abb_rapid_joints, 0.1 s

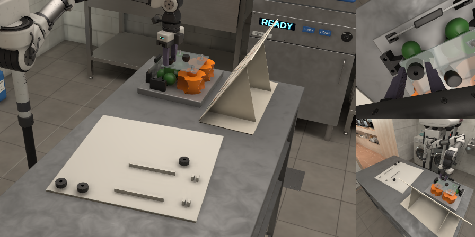R joints -92 112 93 91 68 87 -166, 623 381 1002, 0 0 -100, 21 98 0, 37. Torso joints 621. Base. Camera 1216 -1181 1760, -28 81 -52, 93 36 5
MoveAbsJ [-91.8,111.9,93.2,91.2,68.2,86.6,-165.7], vmax, fine, tool0;
g_MoveTo 37.4;
Set_torso [620.7];
Set_base [0.0,0.0,0.0];

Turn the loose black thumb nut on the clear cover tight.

g_MoveTo 20.6;
Set_base [0.1,0.0,0.0];
